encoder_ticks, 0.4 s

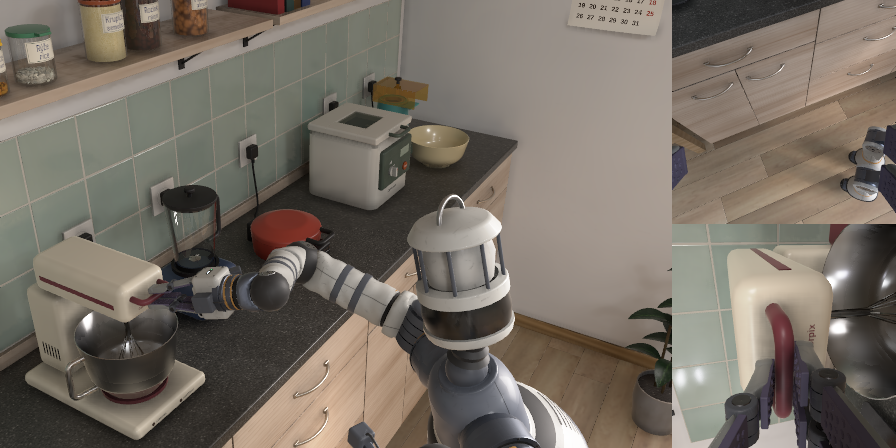R joints 127 42 102 109 33 109 169, 539 -286 288, 81 -53 -26, -19 19 -96, 11. L joints 145 71 105 103 132 97 -16, 329 242 270, 26 -56 -78, -92 -39 -3, 120. Torso joints 402. Camera 516 863 1043, -23 -85 -48, -97 25 2
3491,2530,3213,3293,2421,3290,3965,11,3703,2853,3243,3214,3549,3156,1863,120,402

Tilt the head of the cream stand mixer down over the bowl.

3481,2534,3214,3305,2423,3293,3982,8,3704,2852,3243,3214,3549,3156,1864,120,402
